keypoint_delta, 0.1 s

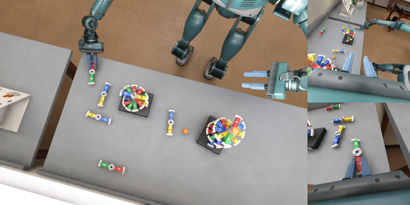R -298 1091 414, -4 62 -79, -100 0 5, 15. L 331 752 237, -79 58 21, 26 0 96, 30. Base. Camera 1110, 1 98 20, 100 -1 0

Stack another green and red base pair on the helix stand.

R504467499480501500510501499 L500500500 B500500500
